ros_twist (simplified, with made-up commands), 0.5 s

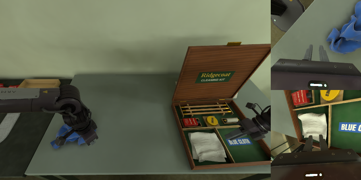R 392 -441 110, -3 50 -86, 5 -86 -50, 20. L 382 205 103, 0 0 -100, 72 69 0, 20. Base. Head 0 46. Camera 136 -2 690, 70 0 -72, 0 -100 0

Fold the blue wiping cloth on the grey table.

right_twist: {linear: {x: 0.000, y: -0.002, z: -0.001}, angular: {x: 0.00, y: 0.00, z: 0.00}}
right_gripper: {position: 0.020}
left_twist: {linear: {x: 0.000, y: -0.001, z: 0.000}, angular: {x: 0.01, y: 0.00, z: 0.00}}
left_gripper: {position: 0.020}
cmd_vel: {linear: {x: 0.000, y: 0.090}, angular: {z: -0.001}}
head: {pan: 0.00, tilt: 0.00}
